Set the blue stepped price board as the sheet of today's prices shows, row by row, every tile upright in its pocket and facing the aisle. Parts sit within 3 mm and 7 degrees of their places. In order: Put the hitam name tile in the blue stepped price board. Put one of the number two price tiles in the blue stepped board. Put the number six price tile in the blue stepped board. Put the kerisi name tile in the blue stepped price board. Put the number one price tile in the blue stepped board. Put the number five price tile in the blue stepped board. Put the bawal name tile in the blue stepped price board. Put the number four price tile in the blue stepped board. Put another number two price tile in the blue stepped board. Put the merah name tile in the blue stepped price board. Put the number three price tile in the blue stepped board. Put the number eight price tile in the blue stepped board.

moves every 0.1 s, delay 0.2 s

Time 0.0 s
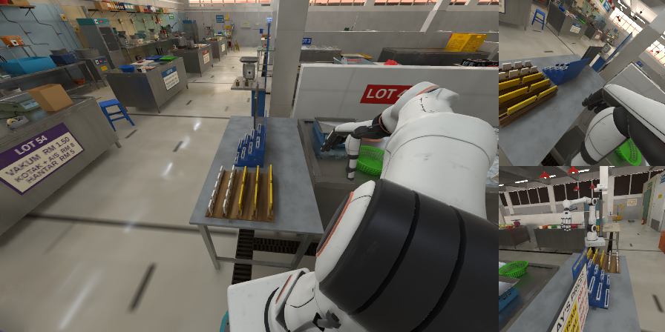C542 R583598371501600500480500598137t521485675i530648677m506649678r482650673l460647646e528531261 E489542

hold
E511500
E536500
E568500
E594500
E603500
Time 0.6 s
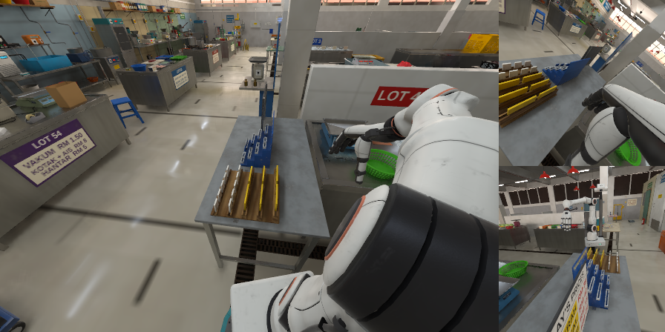C542 R594598364501600500488500599137t521485675i530648677m506649678r482650673l460647646e530531259 E493542

E589500
E557500
hold
hold
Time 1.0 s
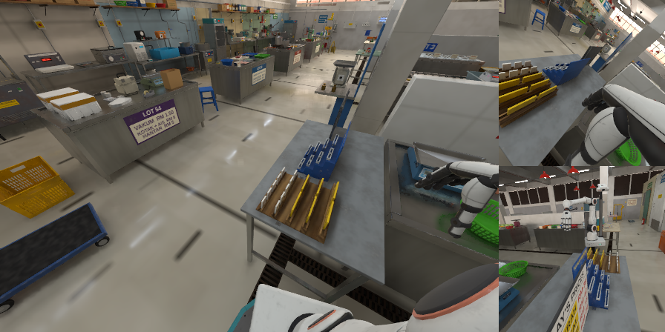C542 R639598316500600499528500596137t521485675i530648677m506649678r482650673l460647646e539531245 E517542

hold
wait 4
Rr500498500
Ri502500500m501500500r500472500l501489505
Ri503500500m502500500r501427480l505450508
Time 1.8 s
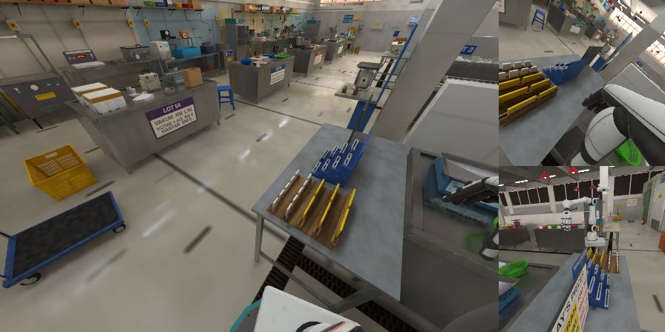C542 R644598307500600499534500594137t521485675i530648677m506649678r482650673l460647646e540531242 E520542

Ri503500500m503500500r503414438l510415480
Rr503445427l509425439
Rr502482452l507464439
Rr501499485l500496462
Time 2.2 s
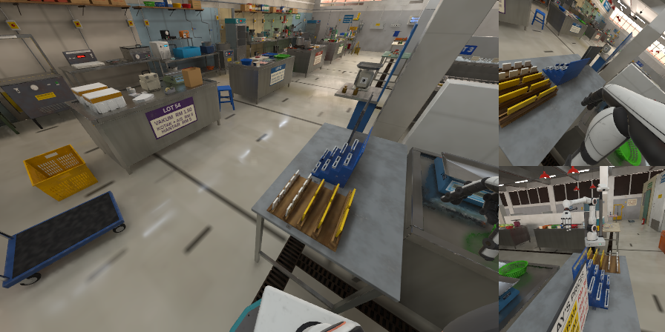C542 R644598307500600499534500594137t521484675i533648677m508649678r484561629l466571640e540531242 E520542

R500500500r501500497l500501491
Rt500502501i500494501m500497500r500501494l500501494
R500499500t500508501i500489501m500492500
Rt500513501i500486500m500488500l500501497
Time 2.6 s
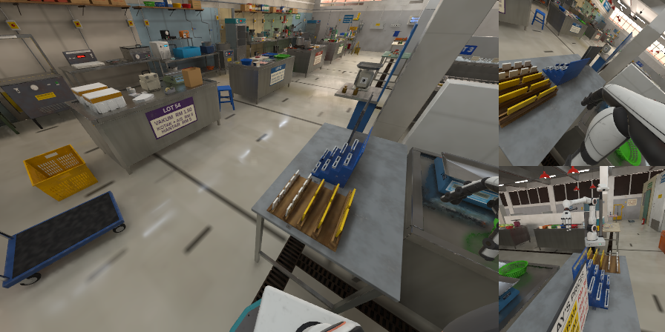C542 R644598307500600499534500594137t521484675i533648677m509649678r486556599l470554588e540531242 E520542

R499498500t500513501i500489500m500488500
R499498500i501489500m500488500
Ri501487500m500488500
Ri500488500m500488500
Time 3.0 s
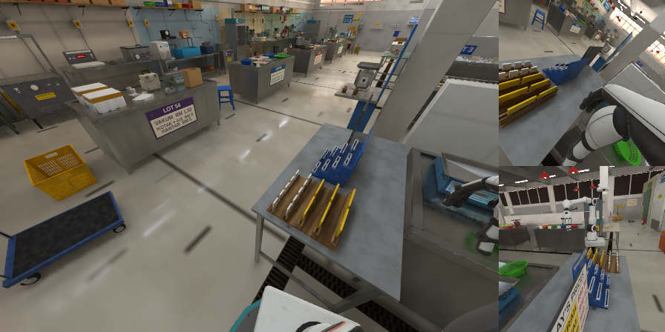C542 R644598307500600499534500594115t521497677i533631678m509635678r486557594l470555585e540531242 E520542

Rt500502498i500488500m500488500
Rt500508499i500488500m500488500
Rt500511500i500488500m500488500
Rt500512500i500488500m500488500
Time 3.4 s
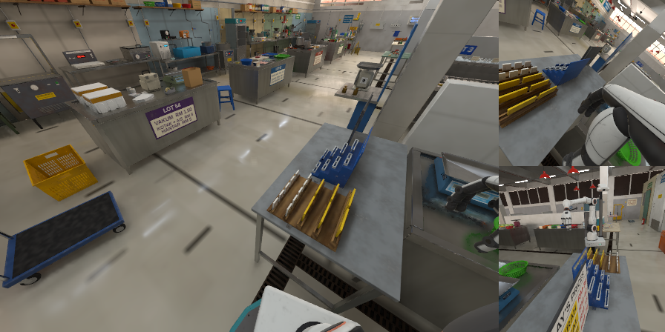C542 R644598307500600499534500594094t522502677i534615678m509619678r486557594l470555585e540531242 E520542

Rt500512500i500488500m500488500 B501505500
Rt500511500i500488500m500488500 B502514500
Rt500512500i500488500m500488500 B503524500
Rt500511500i500493500m500488500 B505533500
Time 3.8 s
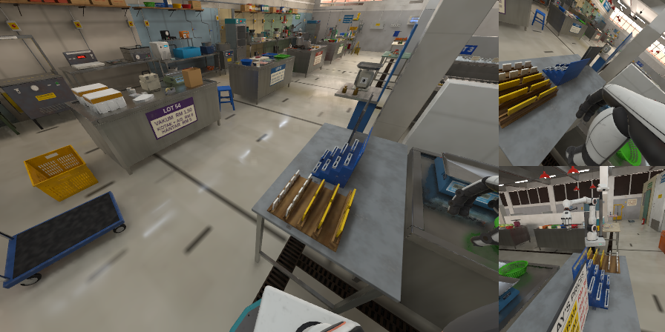C541 R644598307500600499534500594063t522517677i534599678m509604678r486557594l470555585e540531242 E520542

Rt500511500i500494500m500489500 B506541500
Rt500512500m500495500 B507549500
R499499500t500512500m500497500 B508555500
Rt500512500i500499500 B509559500
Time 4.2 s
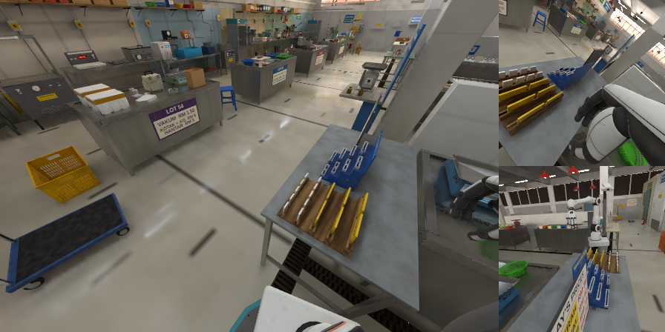C542 R644598307500600500534500594037t522531677i534589678m509589678r486557594l470555585e542531241 E520542

Rt500502499i500498499m500497499 B510563500
Rt500508498i499494499m500495498r500501497l501501497 B510566500
Rt500503500i499500500m501500500r500501500l501500500 B510568500
Rt500506500i500499500m500499500r500500499l501500500 B510568500
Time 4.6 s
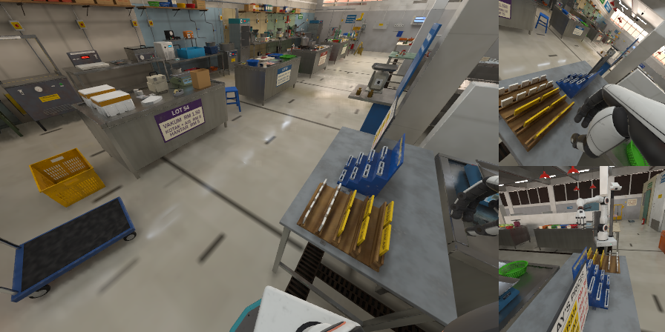C542 R644598307500600499534500594024t522542676i534586678m509586678r486557594l470555584e543531241 E520542

Rt501510498i500497499m500497499r500501496l500500497 B509564500
Rt500499500i500501500m500501500r500500501l500500501 B509561500
Rt499497501i500503501m500503501 B508557500
Rr500500503 B507551500
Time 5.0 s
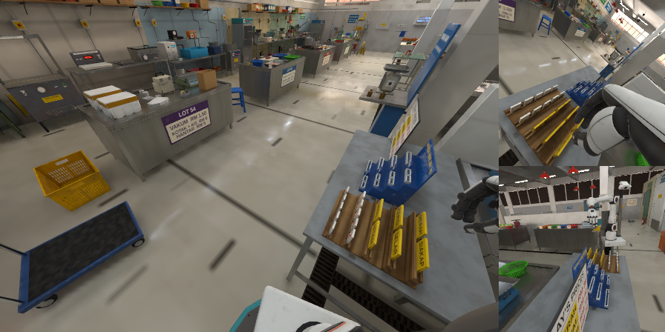C542 R644597307501600499534501594011t522551675i533583677m509583677r486558591l470556582e543531241 E520542

Rr500500501 B506543500
B505535500
B504526501
B503517500
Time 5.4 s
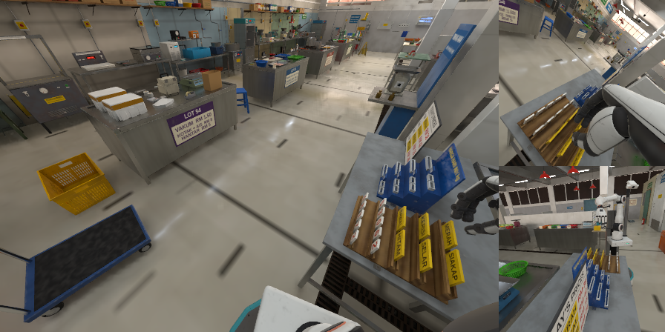C542 R645597307501600499534501594020t521546677i533587678m509587678r486557594l470556585e542531241 E520542

B502508500
B501503498
B501505493
B503511488
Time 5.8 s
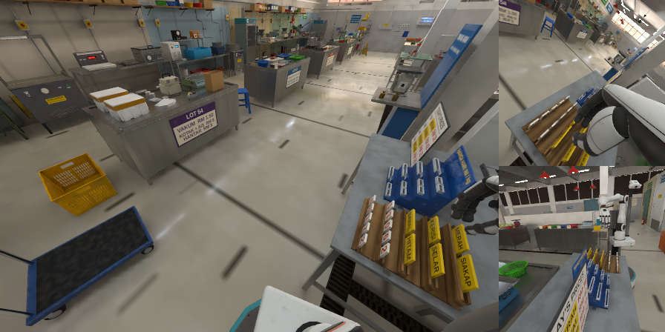C542 R644597307501600499534501594020t521546677i533587678m509587678r486557594l470556585e540531242 E520542

B504516483
B506520478
B507525472
B508529467
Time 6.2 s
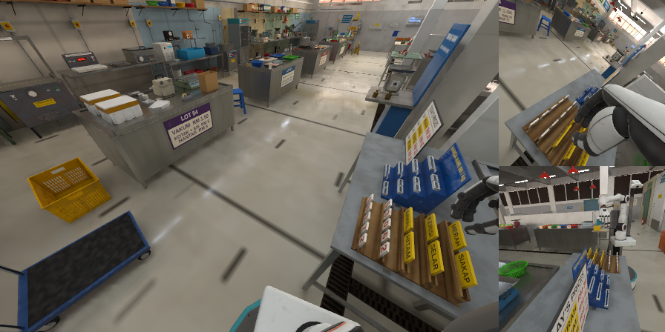C542 R644598307500600499534501594020t521546677i533587678m509587678r486557594l470556585e541531242 E520542

B510534461
B512538457
B513541454
B514544450
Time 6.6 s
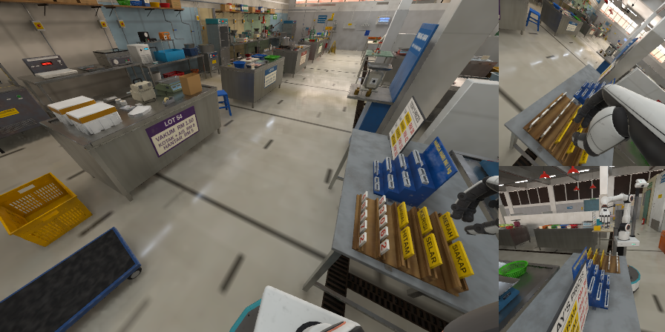C541 R644597307500600500534500594020t521546677i533587678m509587678r486557594l470556585e542531241 E520542

B515548445
B516552441
B518555437
B519557435
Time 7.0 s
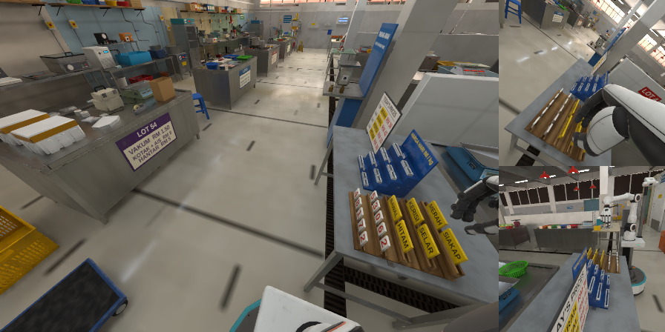C541 R644598307500600499534500594020t521546677i533587678m509587678r486557594l470556585e542531241 E520542

B520560432
B520563429
B522566425
B522566425
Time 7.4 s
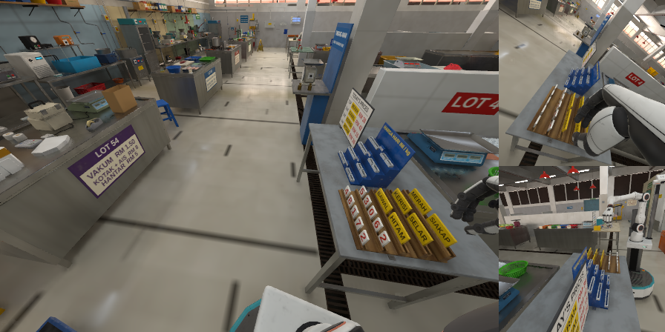C541 R644598307500600500534500594020t521546677i533587678m509587678r486557594l470556585e543531241 E520542

B523567423
B524570419
B524569421
B524571419
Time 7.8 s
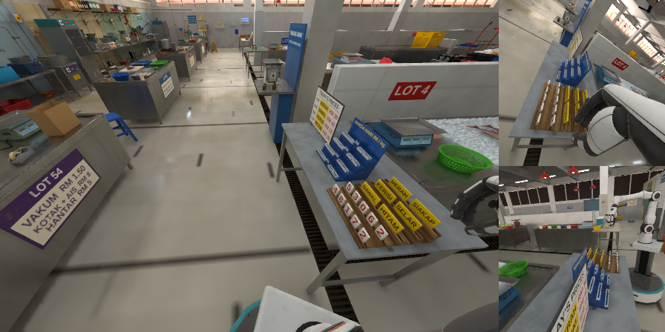C542 R644597307500600500534500594020t521546677i533587678m509587678r486557594l470556585e543531240 E520542

B524571418
B524571418
B525571419
B524569421
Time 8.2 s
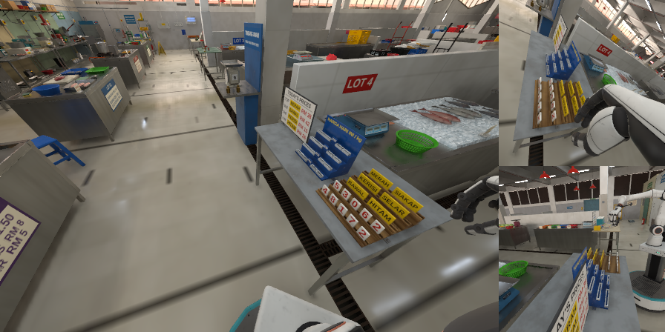C541 R644597307500600500534500594020t521546677i533587678m509587678r486557594l470556585e543531240 E520542

B524570420
B522567423
B522566424
B522565425
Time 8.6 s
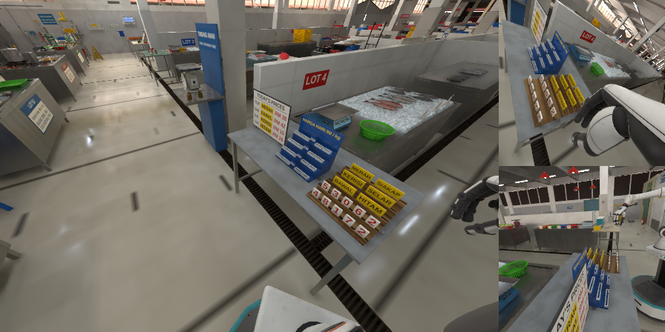C542 R644597307500600499534500594020t521546677i533587678m509587678r486557594l470556585e543531240 E520542

B521562430
B520561431
B519558434
B518555437
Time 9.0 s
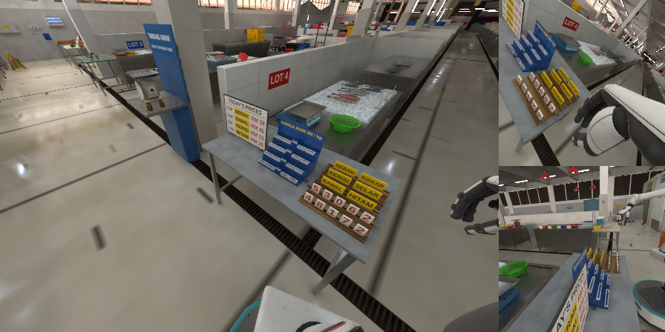C542 R644597307500600500534500594020t521546677i533587678m509587678r486557594l470556585e543531241 E520542

B517552440
B515548446
B513544451
B512540454
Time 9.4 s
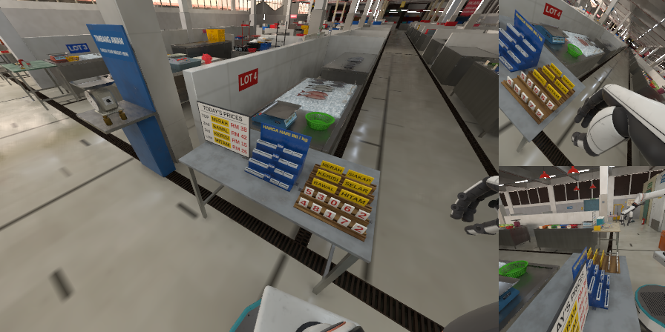C542 R645597307500600499534500594020t521546677i533587678m509587678r486557594l470556585e543531241 E520542

B511536459
B510533463
B508529467
B507523473
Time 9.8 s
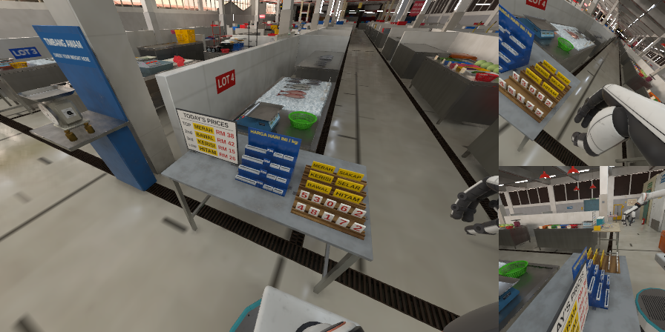C542 R644597307500600499534500594020t521546677i533587678m509587678r486557594l470556585e542531241 E520542

B506519478
B504515484
B502510489
B501505494
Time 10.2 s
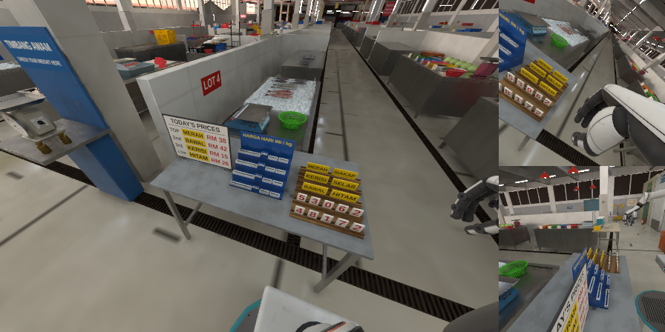C542 R644597307501600499534500594020t521546677i533587678m509587678r486557594l470556585e541531242 E520542

hold
hold
hold
hold
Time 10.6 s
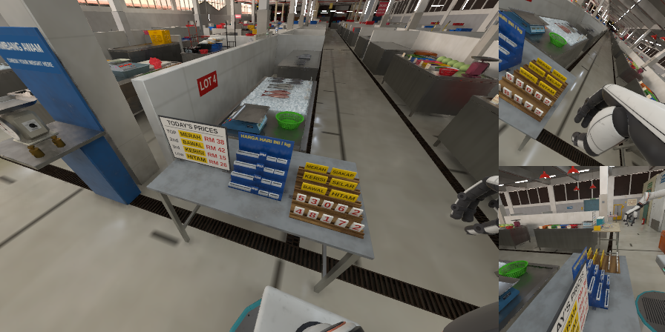C542 R644597307501600499534500594020t521546677i533587678m509587678r486557594l470556585e540531242 E520542

hold
R500504500e500504500
R500510500e500511500
R499518500e500518500
R499523500e500521500
R500526500e500521500
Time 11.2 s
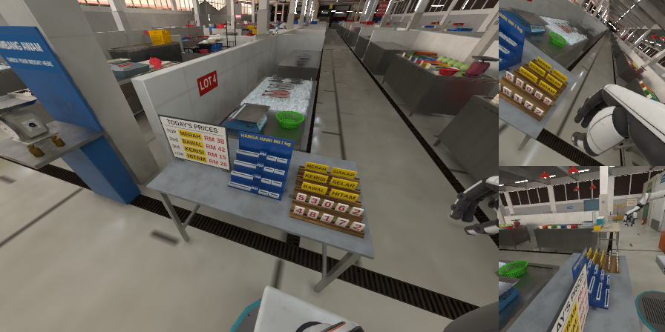C542 R644598307500600499534500594020t521546677i533587678m509587678r486557594l470556585e540531242 E520542

R500523500e500520500
R500522499e500520500
R499519499e500520500
R500518500e500520500
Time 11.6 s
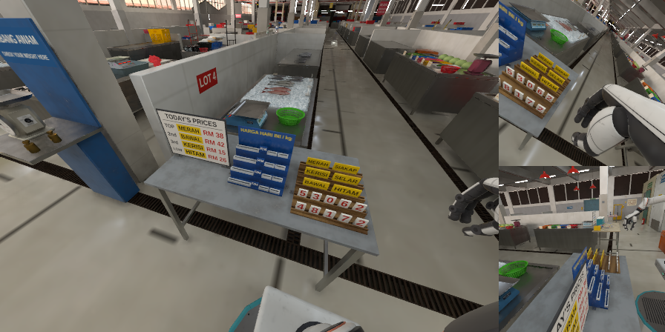C542 R644599307500600499534501594020t521546677i533587678m509587678r486557594l470556585e540531242 E520542

R500518500e500521500
R500520500e500521500
R499520500e500520500
R499516500e500520500
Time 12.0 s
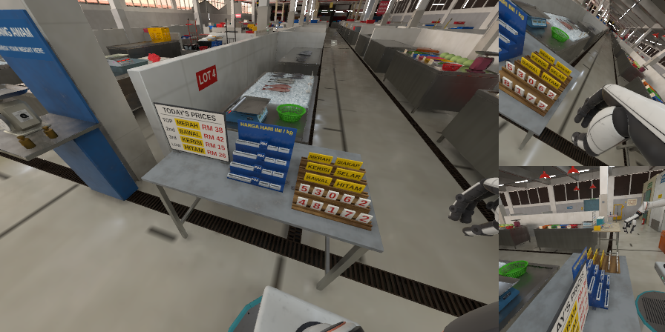C542 R644599307500600499534500594020t521546677i533587678m509587678r486557594l470556585e540531242 E520542

R500508500e500516500
hold
hold
hold
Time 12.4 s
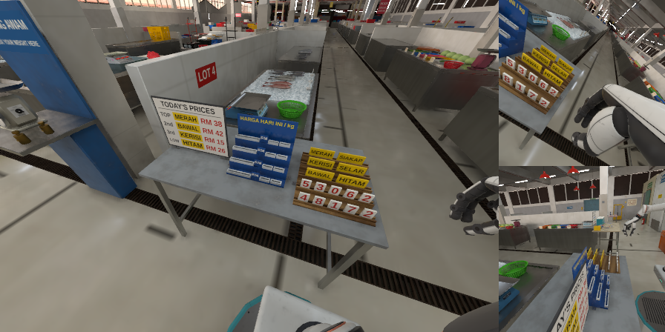C542 R644598307500600499534500594020t521546677i533587678m509587678r486557594l470556585e540531242 E520542

hold
hold
R498501505
R495502513
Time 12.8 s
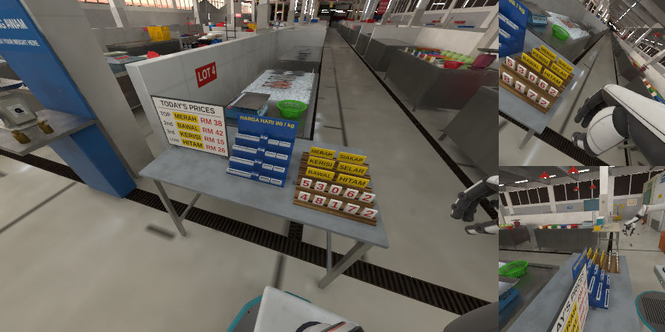C542 R644597307500600499534500594020t521546677i533587678m509587678r486557594l470556585e540531242 E520542

R492504525501500500500
R489505535
R486506543502499499500
R485506546
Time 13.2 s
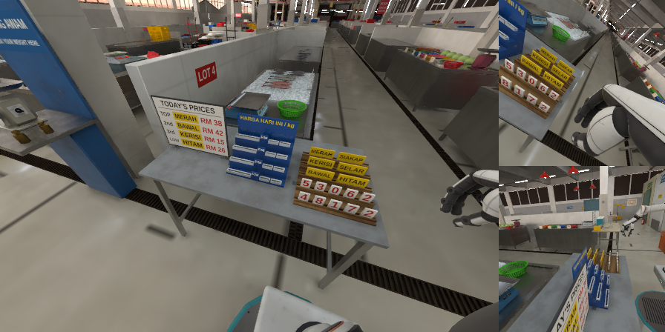C542 R642599315500600500534500594020t521546677i533587678m509587678r486557594l470556585e541531242 E520542

R484506547502500499500
R484506548503500499500
R485505547
R485506547503499500500
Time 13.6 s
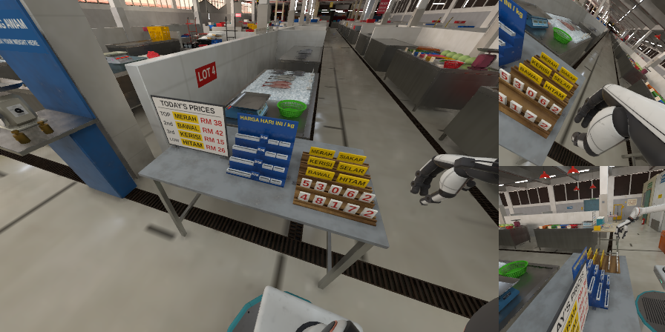C542 R636601335501600500533499594020t521546677i533587678m509587678r486557594l470556585e544531243 E520542

R485506547504499500500
R485506546
R485507546503500499500
R485508547503500499500
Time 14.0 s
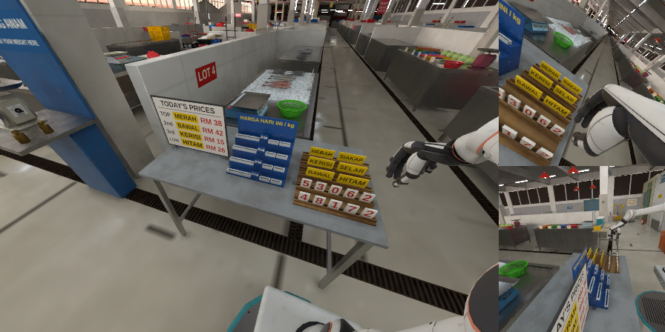C542 R630604355501600503532497595020t521546677i533587678m509587678r486557594l470556585e550531247 E520542

R485513545503500499500
R486518542
R489526534503499500500
R492530525
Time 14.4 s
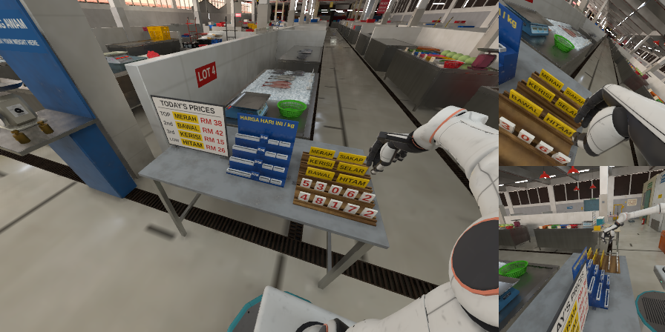C542 R624609375502600505532495595020t521546677i533587678m509587678r486557594l470556585e556532256 E520542

R495530514503500499500
R497526505
R499517500
R500509499
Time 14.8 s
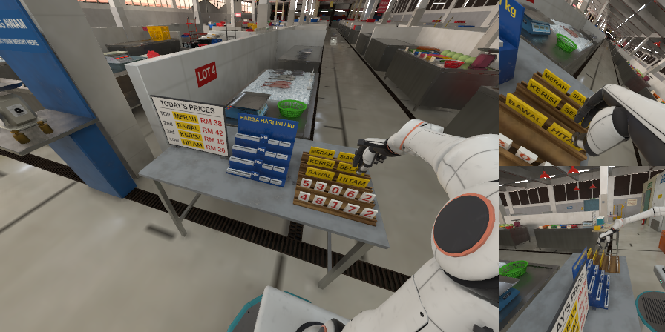C542 R621622385503600506531493595020t521546677i533587678m509587678r486557594l470556585e559534264 E520542

R500503499
hold
R500500499
R500500499
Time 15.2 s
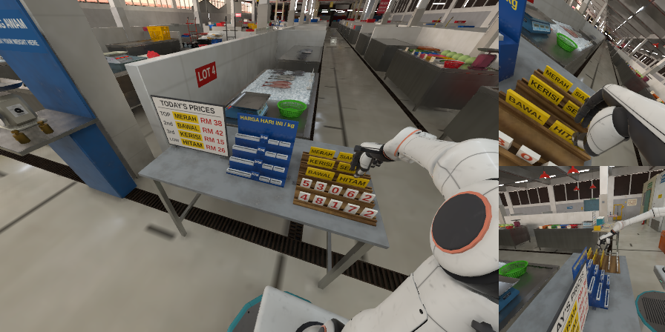C542 R621625385503600508531492595020t521546677i533587678m509587678r486557594l470556585e560534265 E520542

hold
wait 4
R499498498
hold
hold
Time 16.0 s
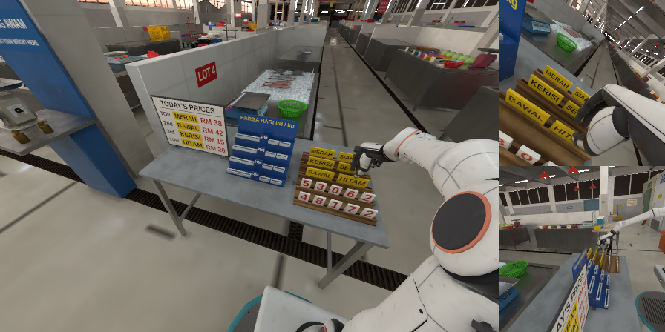C542 R621626385503600508531492595020t521546677i533587678m509587678r486557594l470556585e560534265 E520542

hold
R502505499
R503511499
R504520499
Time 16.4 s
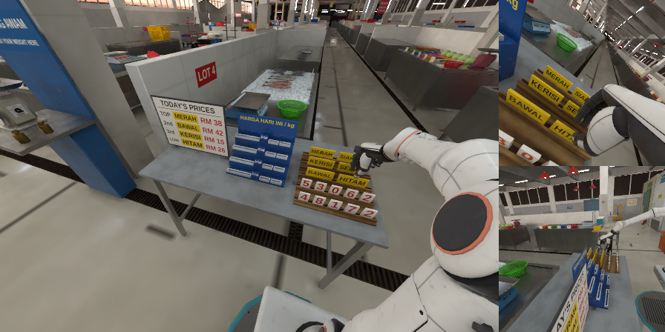C542 R621626385503600508531492595020t521546677i533587678m509587678r486557594l470556585e560534265 E520542

R504524499500501500500t500503500i500496500m500497500
R502521499t500505500i500494500m500495500
R500513499500500499500t500505500i500494500m500495500
Rt500505500i500494500m500495500
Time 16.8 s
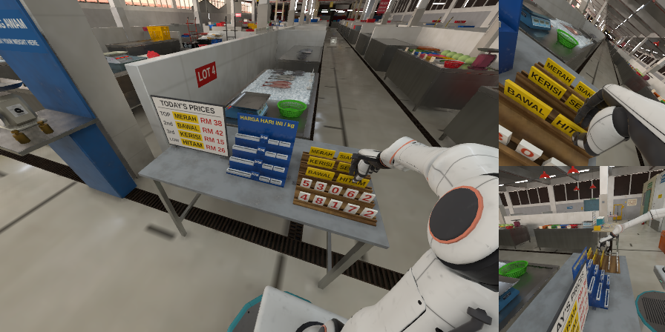C542 R622635385502600507532492594017t521547677i533585679m509585678r486557594l470556585e562535267 E520542

R500501499500500500500t500504500i500494500m500495500
R500499499t500504500i500493499m500495500
Rt500499500i500498499m500495500
R499498499t500505499i499497499m500499499r500500499
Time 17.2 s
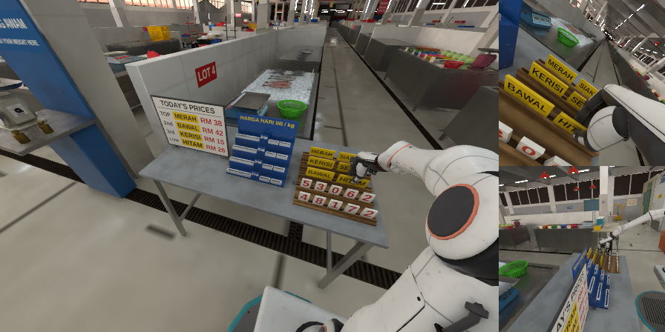C542 R623637385503600507532492594006t521552677i534578679m509579678r486557594l470556585e563535268 E520542

R500496499t501511497i499495498m500498498r500500496l500500497
R500490499t501516495i499493498m500497497l501500496
R500481499m500495497r500500496l501501496
R497466500i498491497m499494497r500500496l501501496
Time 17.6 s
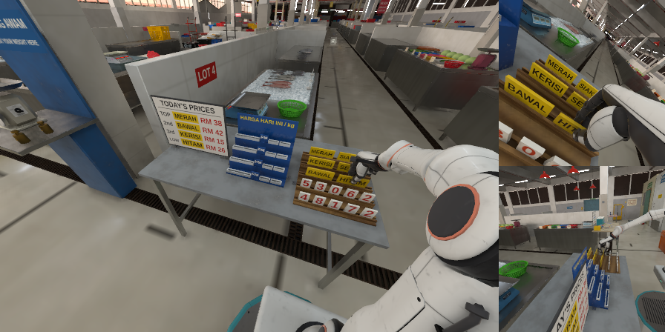C542 R622636385503600507532493594004t521552677i534577679m509578678r486557592l470556583e562535268 E520542

R493456500m499493497r500500496
R484454501501500499500r500501496l501501497
R475461502t502514496r500501496l500501497
R464475504501500499500
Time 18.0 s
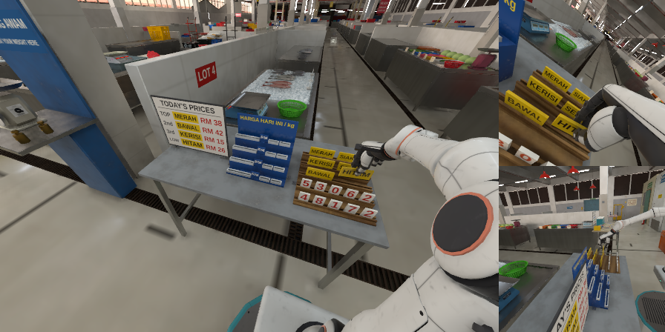C542 R620621385503600508532492594003t521553677i534576679m509578678r486557587l470557578e560534264 E520542

R455488506501500499500r499501496l500501497
R448500506502499499500
R447505506502499499500r500501497l500501497
R446508506502500499500r500502498l500501498
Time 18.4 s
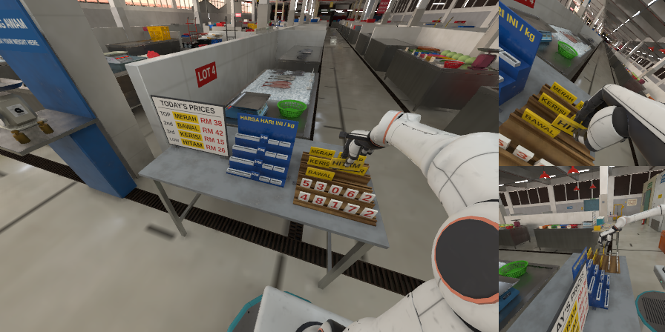C542 R604612388506599510532489594003t521553677i534576679m509578678r486558582l469558575e553532258 E520542

R447507506502500499500
R446508506502500500500
R448507506502500500500
R446508506502499500500
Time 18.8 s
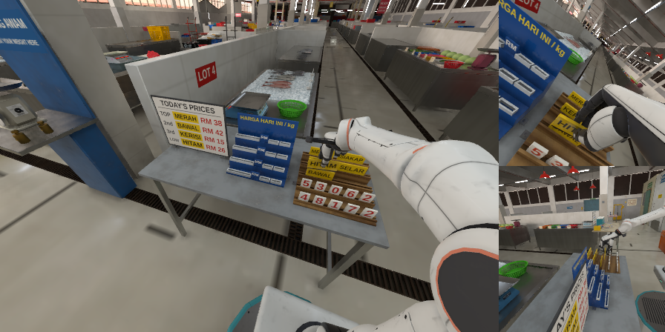C542 R581616391508599513532485594003t521553677i534576679m509578678r486560580l469559572e549531253 E520542

R447508506502499500500
R448507506502500499500
R447508505502500499500
R447508505502500500500
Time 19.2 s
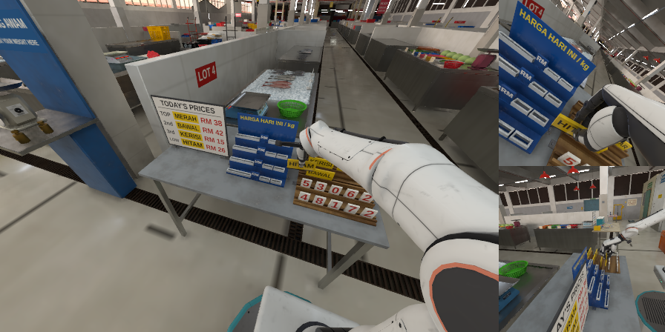C542 R558619395510598516531482593003t521553677i534576679m509578678r486560580l469559572e547531253 E520542

R448508506502499500500
R448508506502499499500
R449507506502500499500
R448507506502500500500
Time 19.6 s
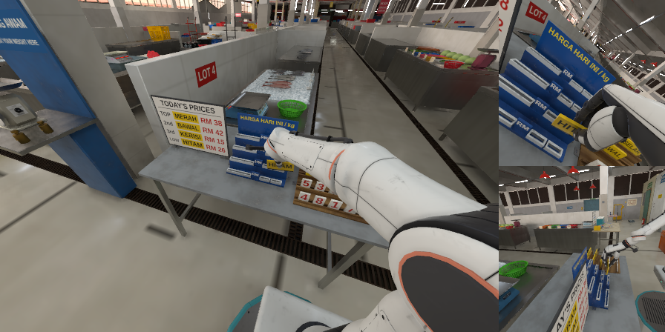C542 R535623398513597519531478592003t521553677i534576679m509578678r486560580l469559572e544532258 E520542

R447508506502500500500
R448508506503499499500t503514495r499501499
R449507506503499499500
R450507506502500499500
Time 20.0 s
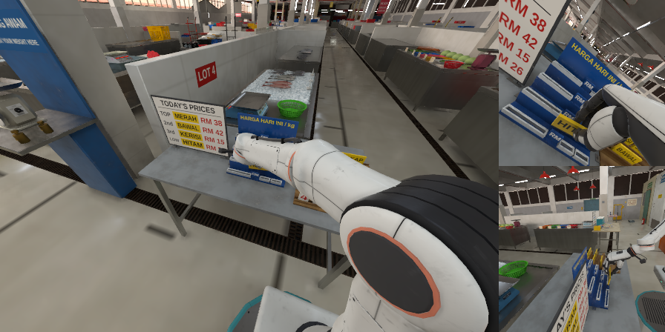C542 R512626401514596522531474591003t521553677i534576679m509578678r486560580l469559572e538534266 E520542

R452509506502500499500
R461510506
R472510505501499500500
R486508504501499500500
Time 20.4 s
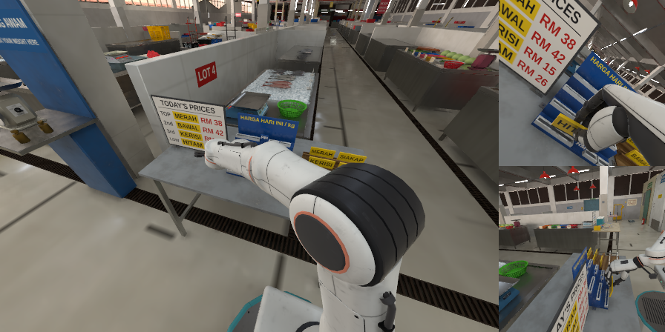C542 R490630404517595525531471591003t521553676i534576679m509578678r485561579l469559572e528538275 E520542

R495506502
hold
R501500499
hold
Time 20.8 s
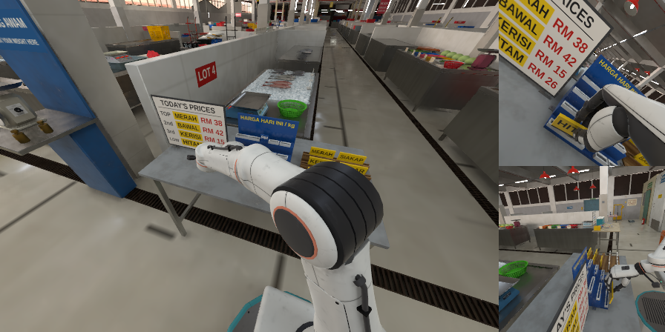C542 R484634406517595526530470590003t521553676i534576679m509578678r485561579l469559572e522542280 E520542

R501499500
hold
hold
hold
